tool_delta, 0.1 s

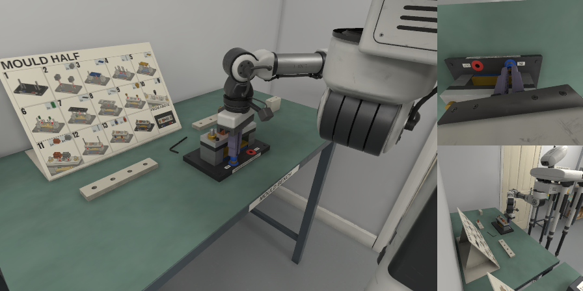R 54 363 593, 1 100 0, -53 1 -85, 8. Base. Camera 418, 2 51 86, 100 -4 0

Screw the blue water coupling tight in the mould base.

R500500500500500560492 B500500500
